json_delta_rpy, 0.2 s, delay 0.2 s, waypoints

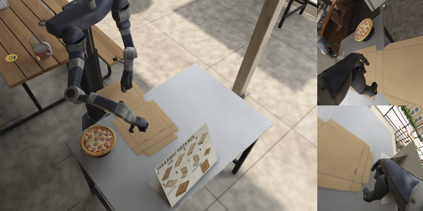R 606 -311 1010, 4 -19 -98, 57 81 -14, 40, tips 15 9 116, 15 84 117, 6 43 75, -10 40 66, -22 39 60. L 338 -72 1010, 10 16 -98, -25 96 13, 39, tips 15 -9 116, 15 -84 117, 6 -44 74, -10 -40 66, -21 -39 60. Base. Camera 1158 -1010 2389, -32 53 -79, 83 56 4

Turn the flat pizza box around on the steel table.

{"right": {"position": {"x": 0.0, "y": -0.7, "z": -0.3}, "rotation": {"roll": -0.1, "pitch": -0.2, "yaw": -0.2}, "thumb": {"thumb_x": -0.5, "thumb_y": 0.7, "thumb_z": 0.1}, "index": {"index_x": 0.3, "index_y": 0.7, "index_z": -0.4}, "middle": {"middle_x": 0.0, "middle_y": 0.0, "middle_z": 0.1}, "ring": {"ring_x": 0.0, "ring_y": 0.0, "ring_z": 0.1}, "little": {"little_x": 0.1, "little_y": 0.0, "little_z": 0.1}}, "left": {"position": {"x": -0.2, "y": -1.2, "z": 0.0}, "rotation": {"roll": 0.1, "pitch": 0.0, "yaw": 0.0}, "thumb": {"thumb_x": -0.5, "thumb_y": -0.5, "thumb_z": 0.7}, "index": {"index_x": 0.1, "index_y": 0.2, "index_z": 0.8}, "middle": {"middle_x": 0.0, "middle_y": 0.0, "middle_z": 0.1}, "ring": {"ring_x": 0.5, "ring_y": -0.1, "ring_z": -0.1}, "little": {"little_x": 0.1, "little_y": 0.7, "little_z": -0.1}}, "base": {"forward": 34.7, "left": 50.5, "turn_left": -3.4}}
